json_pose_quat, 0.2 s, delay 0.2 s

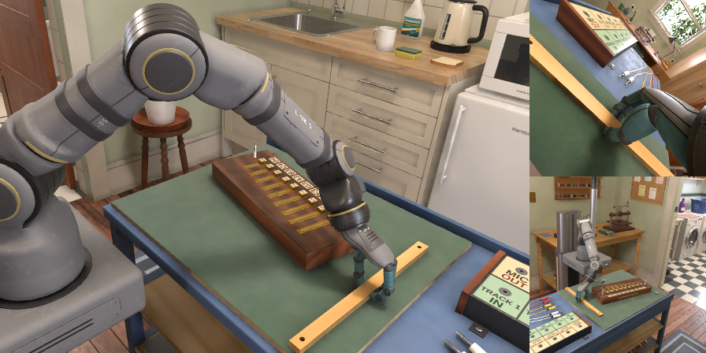R 457 -321 25, 0 1 -100, -4 -100 -1, 18, tips 13 23 104, 20 52 105, 5 53 105. Base. Camera -71 -576 540, 63 60 -49, 71 -70 5
{"arm": {"position": [0.457, -0.321, 0.025], "rotation": [0.004, -1.000, 0.018, 0.001], "gripper": 0.018, "thumb": [0.013, 0.023, 0.104], "index": [0.020, 0.052, 0.105], "middle": [0.005, 0.053, 0.105]}, "base": [0.000, 0.000, 0.000]}

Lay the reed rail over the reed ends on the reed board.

{"arm": {"position": [0.459, -0.314, 0.056], "rotation": [0.004, -1.000, 0.000, 0.001], "gripper": 0.003, "thumb": [0.014, 0.034, 0.102], "index": [0.019, 0.046, 0.103], "middle": [0.005, 0.048, 0.103]}}
